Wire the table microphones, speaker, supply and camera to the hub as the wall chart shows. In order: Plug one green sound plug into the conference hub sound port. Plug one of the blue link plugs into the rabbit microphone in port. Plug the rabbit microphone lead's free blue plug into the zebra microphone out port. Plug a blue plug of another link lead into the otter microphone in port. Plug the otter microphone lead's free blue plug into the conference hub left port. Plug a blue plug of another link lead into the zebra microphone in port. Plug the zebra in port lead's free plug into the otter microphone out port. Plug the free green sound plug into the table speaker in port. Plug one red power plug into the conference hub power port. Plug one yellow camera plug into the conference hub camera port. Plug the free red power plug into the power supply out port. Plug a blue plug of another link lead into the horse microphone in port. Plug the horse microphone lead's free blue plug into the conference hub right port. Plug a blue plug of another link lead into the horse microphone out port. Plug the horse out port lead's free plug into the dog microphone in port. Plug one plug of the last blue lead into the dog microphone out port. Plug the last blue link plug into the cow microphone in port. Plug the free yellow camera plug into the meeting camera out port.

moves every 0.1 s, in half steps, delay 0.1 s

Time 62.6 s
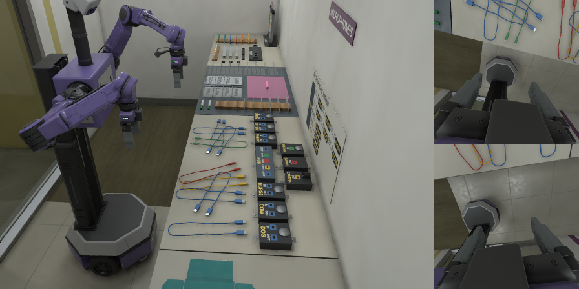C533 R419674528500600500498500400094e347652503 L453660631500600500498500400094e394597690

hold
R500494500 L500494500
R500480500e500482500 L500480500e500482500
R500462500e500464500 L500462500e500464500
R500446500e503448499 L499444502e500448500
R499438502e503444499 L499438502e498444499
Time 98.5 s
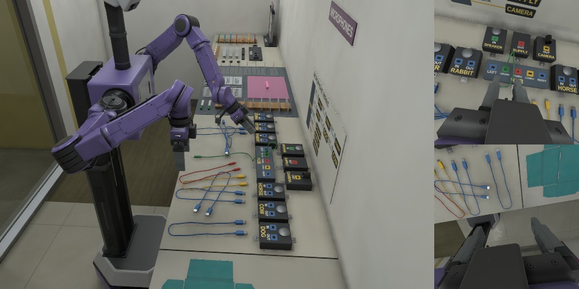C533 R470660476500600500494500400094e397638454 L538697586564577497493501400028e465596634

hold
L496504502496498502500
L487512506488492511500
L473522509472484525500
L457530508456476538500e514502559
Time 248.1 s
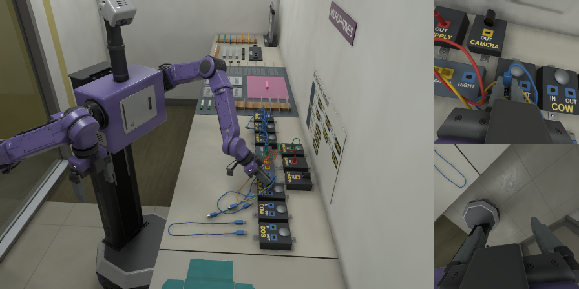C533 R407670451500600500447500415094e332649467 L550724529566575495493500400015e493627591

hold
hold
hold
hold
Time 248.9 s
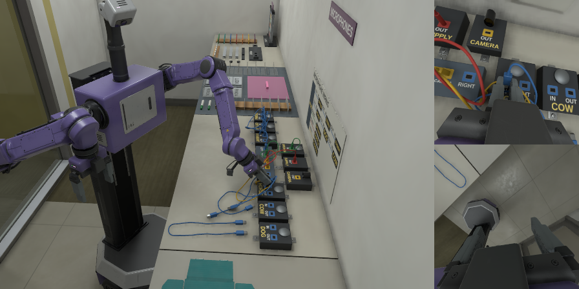C533 R407670451500600500447500415094e332649467 L550724529566575495493500400015e493627591

L499496502487498501500
L499498502487500501500
hold
L500506500
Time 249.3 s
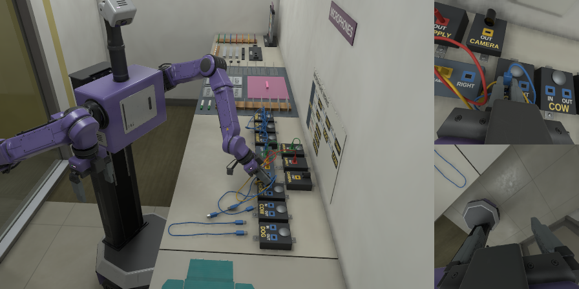C533 R407670452500600500447500415094e332649467 L550724529565575491493494400015e493626593

L500508500
L500510500
hold
L500508500
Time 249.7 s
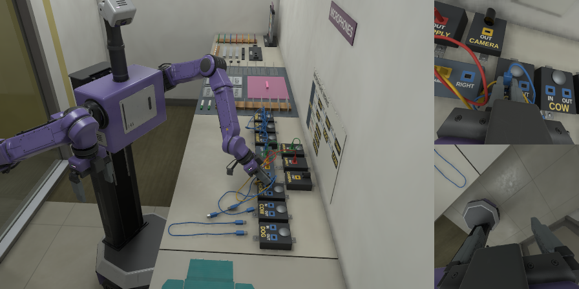C533 R407670452500600500447500415094e332649467 L550724529566575490493493400015e493626592

hold
hold
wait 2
L497500501
L489492502
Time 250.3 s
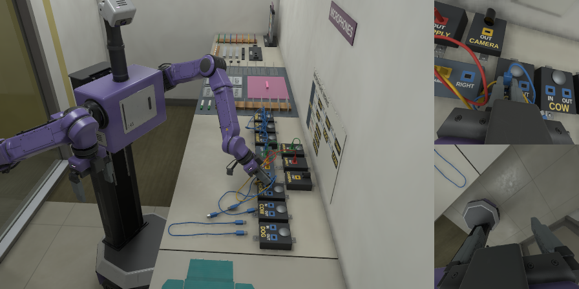C533 R407670452500600500447500415094e332649467 L550724529566575490493494400015e493626592

L473490504e496482507
L455488506e491476503
L430494512e481470497
L410502513e472468489
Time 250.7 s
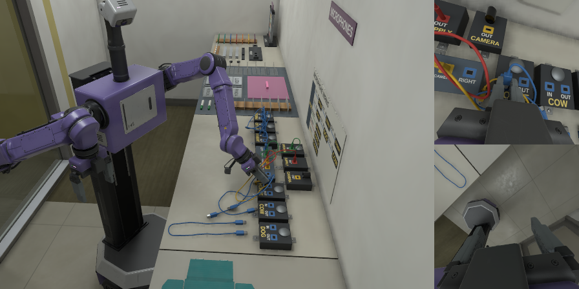C533 R407670451500600500447500415094e332649467 L545723530565575490493493400015e492622593

L397512514e465470480
L394518516e463476476
L398522517e465482473
L406522515e467488474
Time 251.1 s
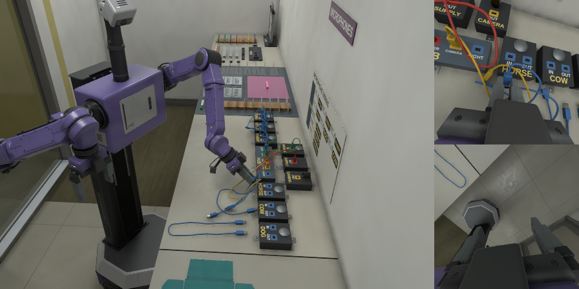C533 R407670451500600500447500415094e332649467 L528725532565575490493493400015e486618589

L415522513e470494473
L423522512
L439518510
L457512508
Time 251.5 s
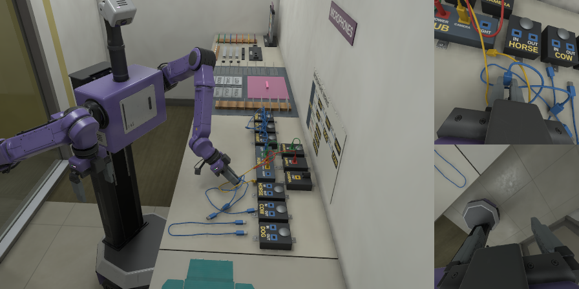C533 R407670451500600500447500415094e332649467 L514728534565575490493493400015e481617585

L480500506
L498488503
L512466503
L518446505
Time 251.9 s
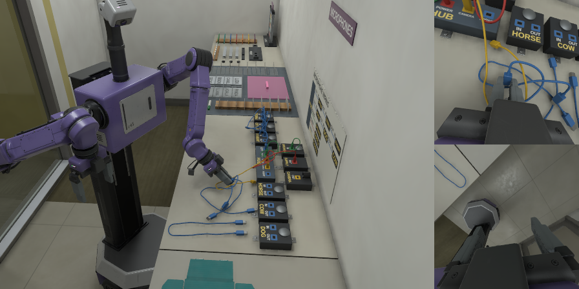C533 R407670451500600500447500415094e332649467 L511728535565575490493494400015e480615585

L516432508e503458543
L511430509e499456545
L504442508e498464537
L501458506e495474526
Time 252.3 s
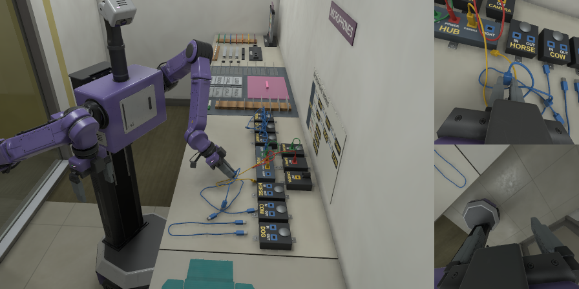C533 R407670451500600500447500415094e332649467 L513718536565575490493493400015e480608592

L499476504
hold
hold
hold
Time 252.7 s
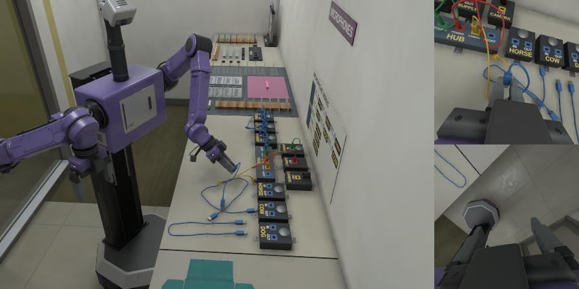C533 R407670451500600500447500415094e332649467 L513714537565575490493494400015e479606594

hold
hold
hold
L497502505506504506500
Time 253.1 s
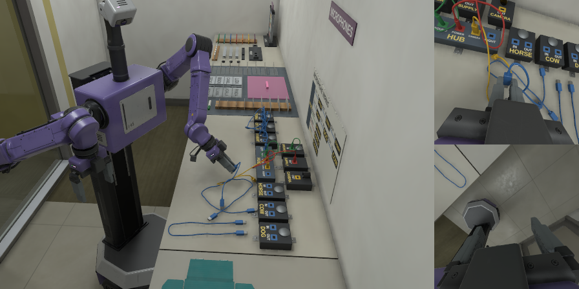C533 R407670451500600500447500415094e332649467 L513714537565575490493494400015e479606594

L494506513511508512500
L488512526522518524500
L482518538532526538500e557514559
L477524550539536550500e574528577
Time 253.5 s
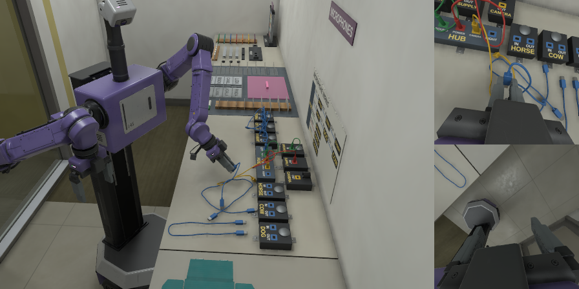C533 R407670451500600500447500415094e332649467 L512715539558581493487501401015e484607599

L474526557542544556500e580542586
L472526561540550562500e577554586
L469524561537552565500e572562580
L468522560533554567500e564568573
